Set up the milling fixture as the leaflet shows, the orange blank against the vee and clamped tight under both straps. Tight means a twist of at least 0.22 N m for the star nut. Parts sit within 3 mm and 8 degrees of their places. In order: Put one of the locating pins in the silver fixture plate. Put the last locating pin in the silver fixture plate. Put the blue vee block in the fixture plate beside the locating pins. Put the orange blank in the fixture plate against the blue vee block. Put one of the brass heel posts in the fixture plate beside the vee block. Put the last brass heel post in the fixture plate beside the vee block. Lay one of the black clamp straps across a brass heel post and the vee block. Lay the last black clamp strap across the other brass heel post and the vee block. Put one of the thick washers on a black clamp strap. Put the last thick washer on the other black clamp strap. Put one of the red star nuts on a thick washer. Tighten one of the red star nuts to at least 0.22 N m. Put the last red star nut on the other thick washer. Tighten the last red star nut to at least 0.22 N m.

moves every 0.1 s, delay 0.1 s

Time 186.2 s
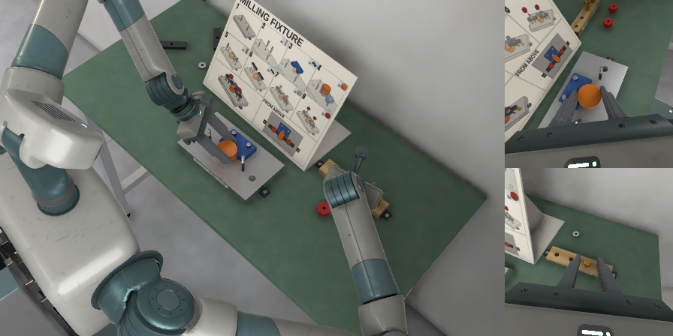C557 R571797434535576555585500447040e561758314 L486801459555583489481500402055e405691514

L499487499e492497501
Le497499500
hold
hold
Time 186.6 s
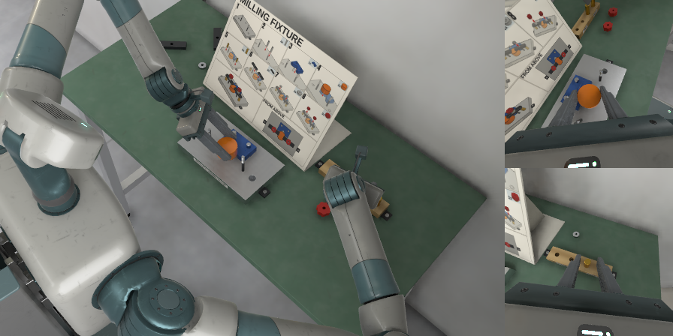C557 R571796434535576555585500447040e561758314 L486798459555583490481500402055e403690514

hold
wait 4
L498499499
hold
hold
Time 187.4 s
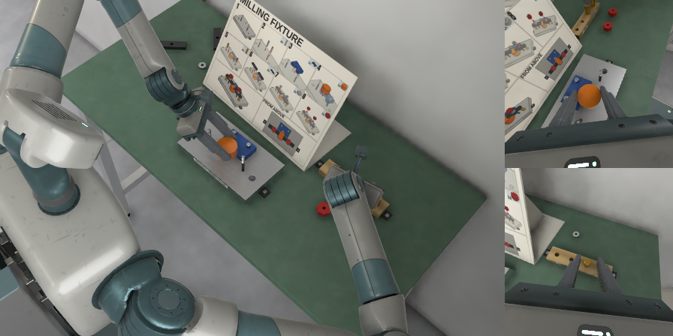C557 R571796434535576555585500447040e561758314 L486798459555583490481500402055e402690514

hold
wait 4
L498498498500500499500
L497498497
L497500497
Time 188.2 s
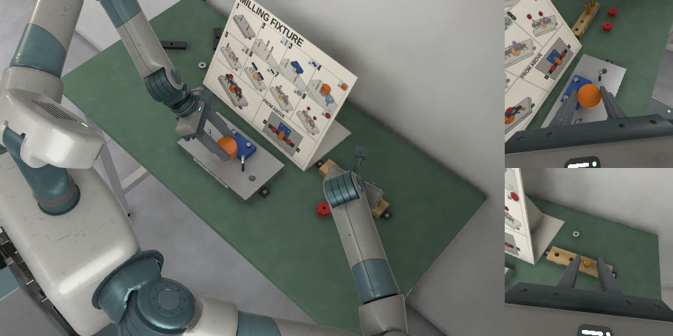C557 R571796434535576555585500447040e561758314 L486798459556582490481500402055e402691515

L498502498
L499503499
L500504499
L500506499
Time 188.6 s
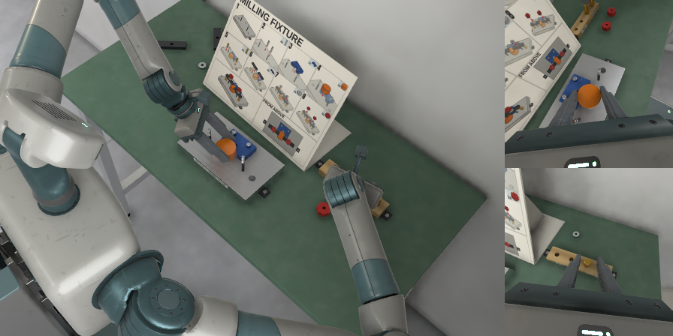C557 R571796434535576555585500447040e561758314 L486799458556582490481500402055e402692515

L499508499e507504500
L499510500e509502499
L499510500e511499498
L501508501e511497498
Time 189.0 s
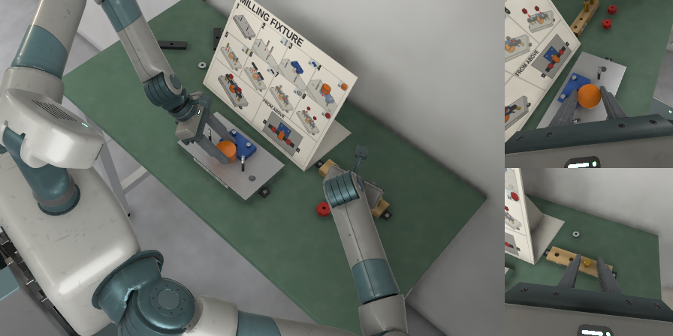C557 R571796434535576555585500447040e561758314 L486802459556582490481501402055e404693515

L502505502e508498498
hold
L502505503
hold
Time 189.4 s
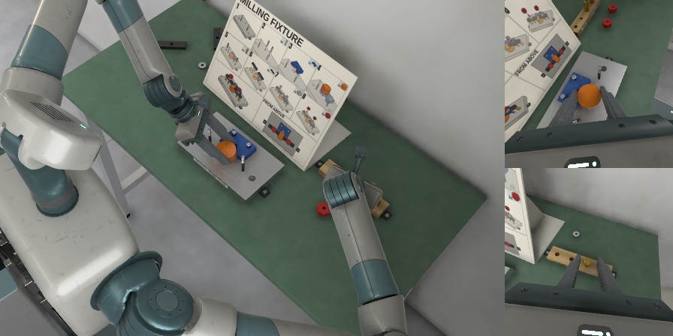C557 R571796433535576555585500447040e561759314 L486802459556582490481501402055e405692514

hold
hold
L502500502
L502495502e497497500
L501490502e493495500
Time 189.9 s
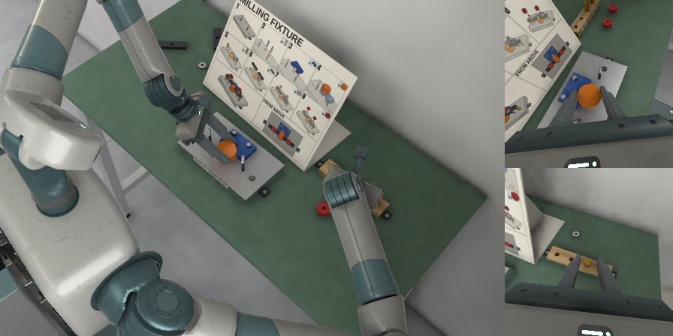C557 R571797433535576555585500447040e561759314 L486802459556582490481501402055e405692514

L500487500e492494500
L499487500e493495500
L499492499
hold
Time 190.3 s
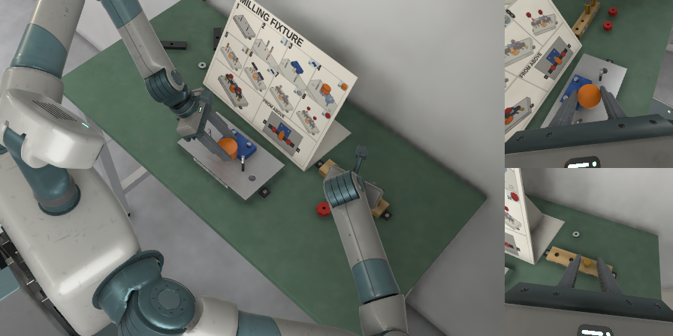C557 R571796433535576555585500447040e561758314 L486799459556582490481500402055e402690514

hold
hold
hold
hold
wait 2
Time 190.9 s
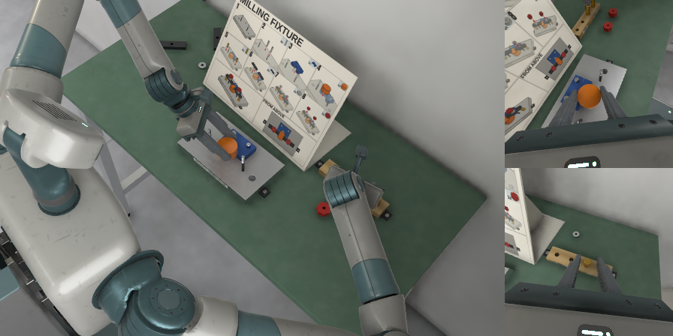C557 R571796434535576555585500447040e561758314 L486799459556582490481500402055e402690514

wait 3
L498498497
L496497496
L496498496
L497501497
L498503498
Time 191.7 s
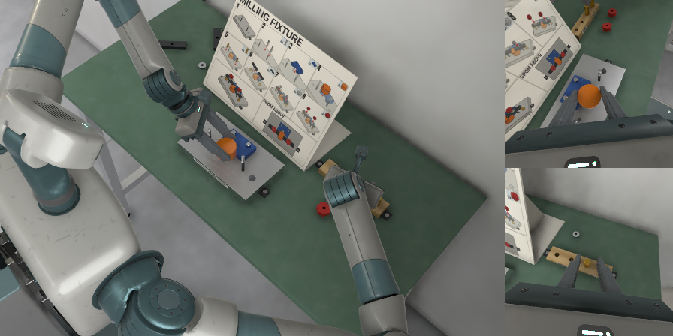C557 R571796434535576555585500447040e561758314 L486798458556582490481500402055e402691514

L499505499
L499506500
L500509500
L499510500e508505500
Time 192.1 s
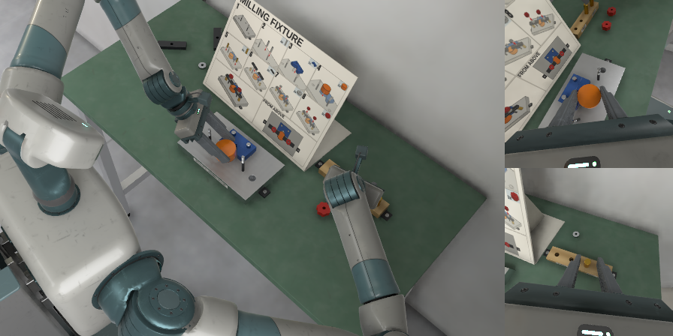C557 R571796434535576555585500447040e561758314 L485800458556582490481500402055e402693515

L499510500e511501498
L501507501e510497498
L502505502e508498498
L502505503e505499499
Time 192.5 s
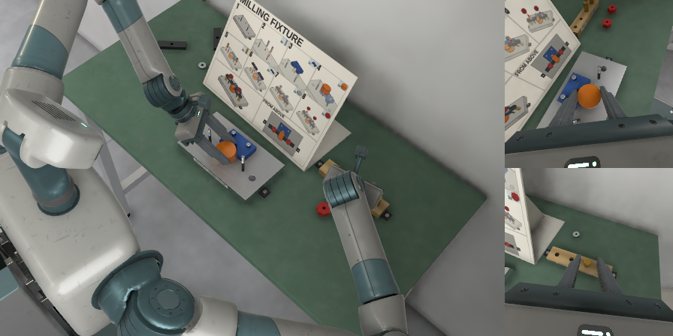C557 R571796433535576555585500447040e561758314 L486802458557582490481501402055e405693514

Le503501500
hold
hold
hold
L502499503e499499500
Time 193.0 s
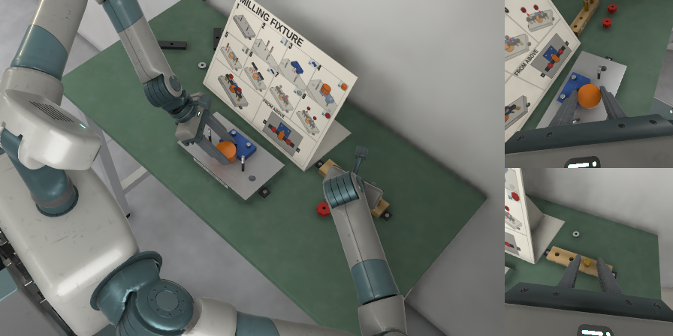C557 R571796433535576555585500447040e561758314 L486802458556582490481501402055e405692514

L502494503e497495499
L502489503e493494499
L502486502e492494500
L500488501e494495500
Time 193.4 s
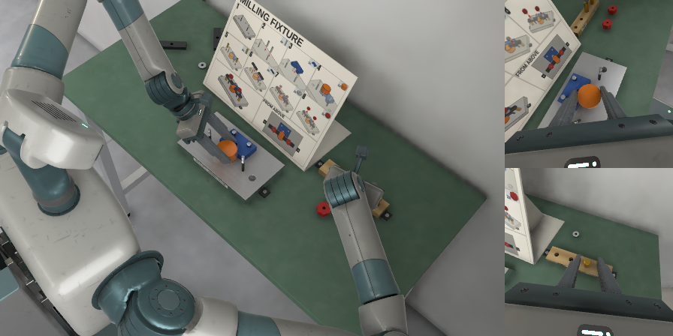C557 R571797434535576555585500447040e561759314 L486800459555583489481500402055e403691514

Le497498500
hold
hold
hold
hold
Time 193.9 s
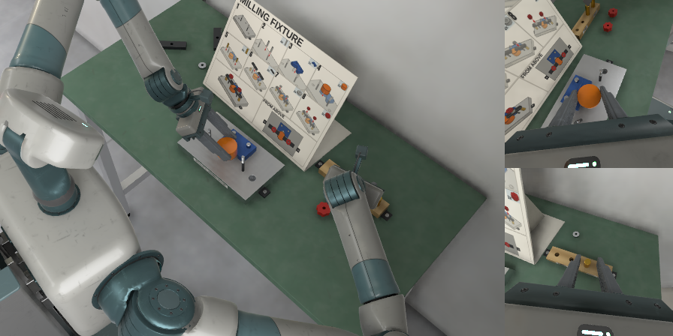C557 R571796434535576555585500447040e561758314 L486798459556582490481500402055e402690514

hold
R499500499e499498500 L499500499e502501501
Re498495500 Le504501503
Re496492499 Le509495502
Re495491499 Le517487499
Re495490499 Le523480496
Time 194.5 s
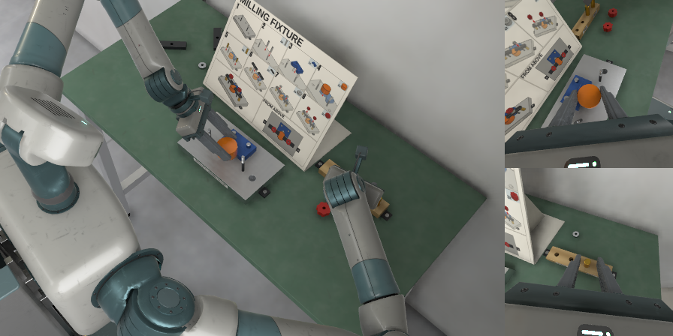C557 R571796434535576555585500447040e560756313 L486798459556582490481500402055e404689515

R500499499e496491499 L499499500e524478494
Re497492500 Le521481494
L499498500500500501500
hold
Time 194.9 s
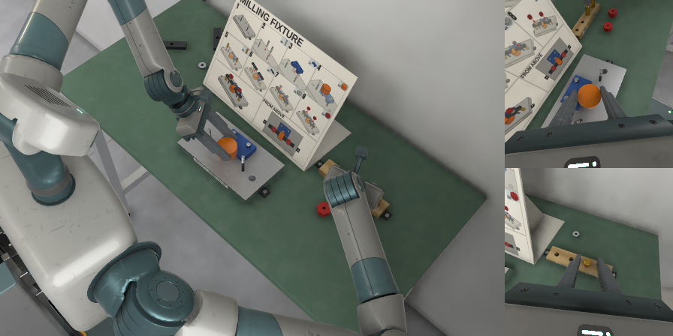C557 R571796433535576555585500447040e559753313 L486798459556582490481500402055e411683513

hold
L499499499
hold
hold
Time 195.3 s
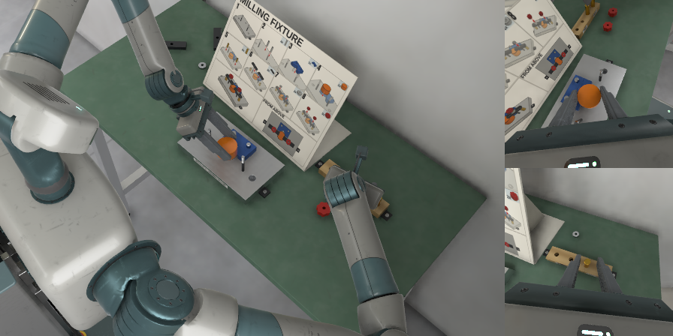C557 R571797434535576555585500447040e559753313 L486798459555583489481500402055e412682512

L499499498500503500500
L498499497500506500500e494501503
L496499496500511499500
L495500495500515499500e490501503
L494500494500517500500e493498501
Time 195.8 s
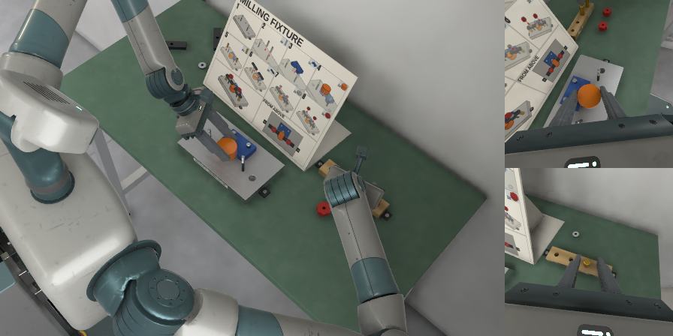C557 R571796433535576555585500447040e559753312 L486798458554582484472500404055e409682513

L494500494500519500500e498495498
L495499493500519500500e501491497
L495499493500520500500e506489495
L494499493500519500500
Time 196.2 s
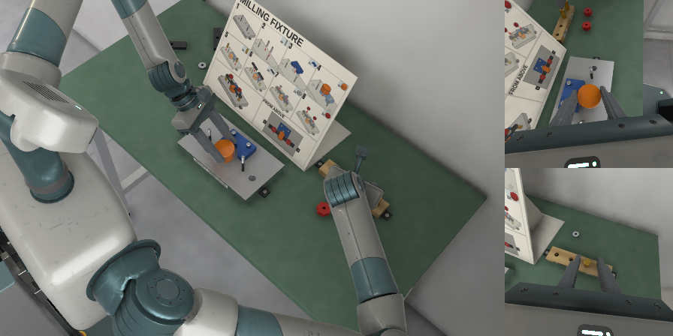C557 R571797433535576555585500447040e559753312 L484799456550582473452500412055e408680513

L494500493500519500500
L494503494500516500500
L496508495500512500500
L497512497500507500500
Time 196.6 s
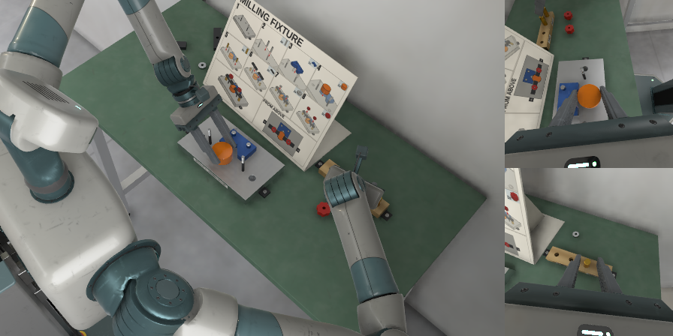C557 R571796433535576555585500447040e559753312 L482800455544582464436500423055e412676511

L498513498
L499509499
L499504500500500500510
L499501500500500500509
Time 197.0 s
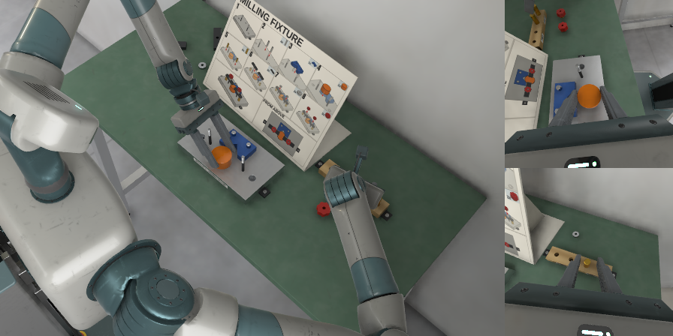C557 R571796434535576555585500447040e559753312 L482803454543582463434500425066e414680511

hold
hold
L499499499
L499496499e499500500
L499494499
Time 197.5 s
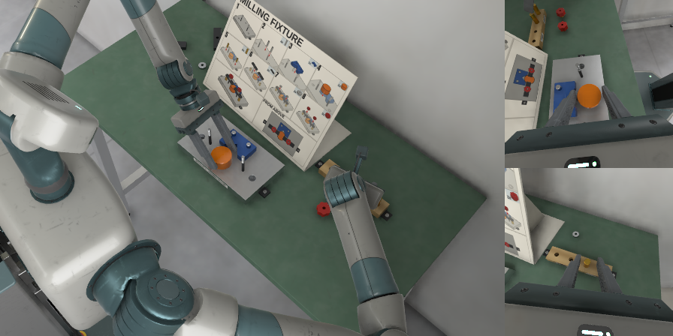C557 R571796433535576555585500447040e559753312 L482803454542582463434500425064e413680512

L500492499
L499493499
L499495499
hold
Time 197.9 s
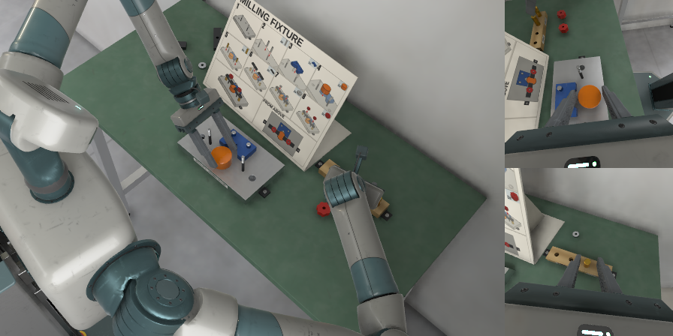C557 R571796433535576555585500447040e559753312 L482801454543582463434500425064e413678511

hold
hold
L499499499500500500460
L500499499500500500460
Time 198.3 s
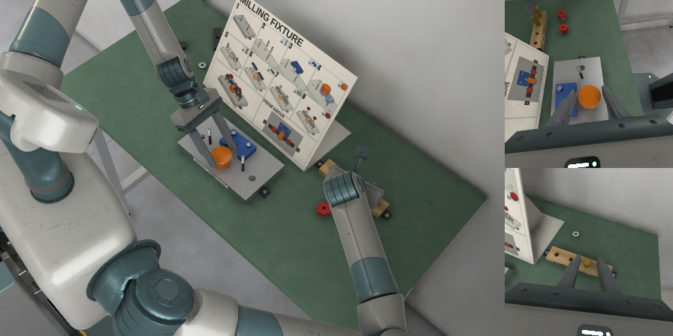C557 R571796433535576555585500447040e559753312 L482801454543582463434500425055e413678511

L499499499500500500460
L500499500500500500490
L501499501500500500490
L503499504500500500490
L506499506
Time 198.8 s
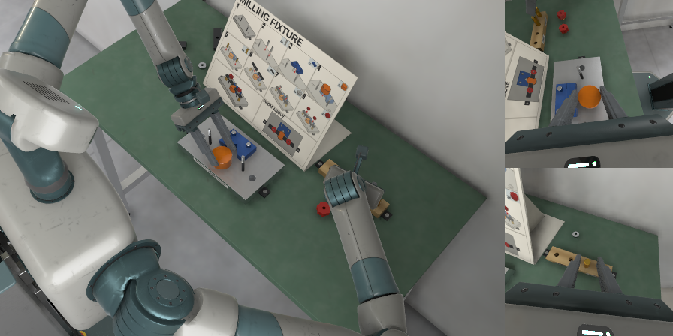C557 R571796433535576555585500447040e559753312 L482801454542582462434499425055e413678511

L507499508
L507499508
L506499507
L504499505
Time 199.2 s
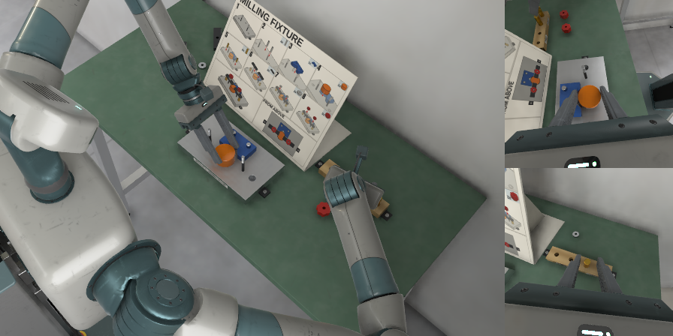C557 R571796433535576555585500447040e559753312 L485801457542582462434499425055e415676510

hold
hold
hold
R499505502 L500499499501500499512
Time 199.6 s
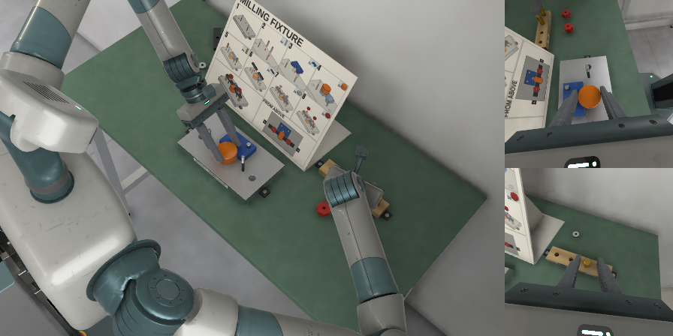C557 R571796433535576555585500447040e559753312 L486801458542582462434499425055e416675509

R500511504
R500518506
R501519506
R501515504
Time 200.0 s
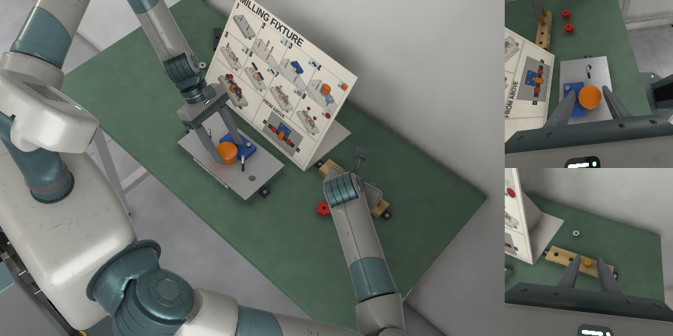C557 R571800435535576555585500447040e558756314 L486801458543582463434500425067e415676510

hold
hold
Le499503501
L499499500
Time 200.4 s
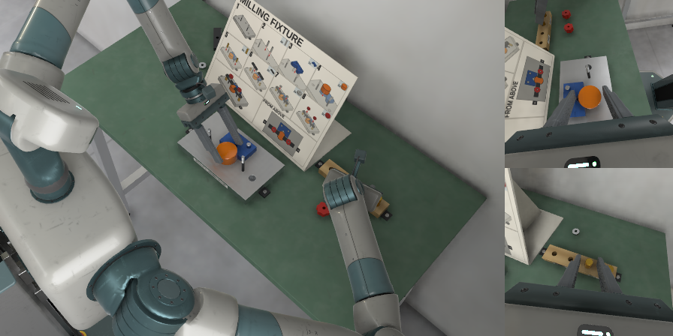C557 R572803436535576555585500447040e557757314 L486801458543582463434500425067e415676510

hold
Le498504502
hold
Le497506503
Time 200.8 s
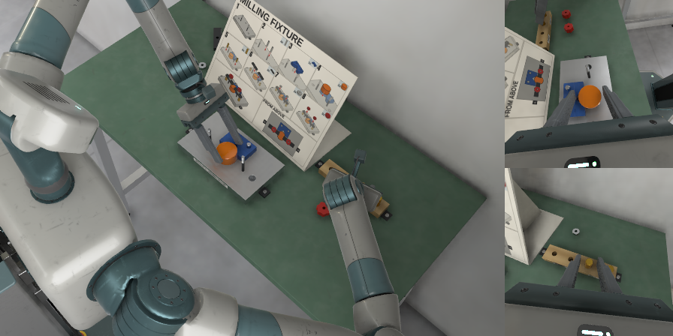C557 R572803436535576555585500447040e557757314 L486801458543582463434500425067e413678511

hold
Le496507503
Le493510505
Le490513506
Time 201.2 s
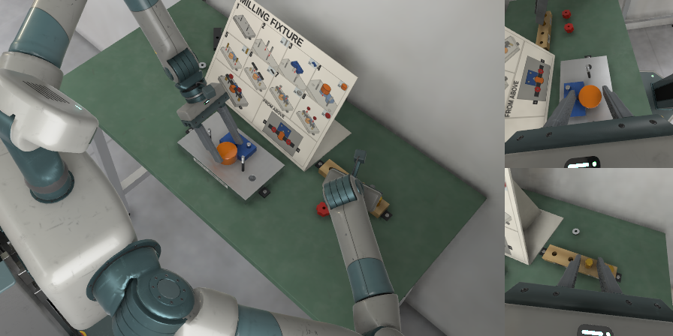C557 R572803436535576555585500447040e557757314 L486801458543582463434500425067e411680512

R500499500 L498499498e492511505
R500503501 L497492500e490502503
R501506501 L495483501e486494501
R500507501 L491470505500499500500e473486501
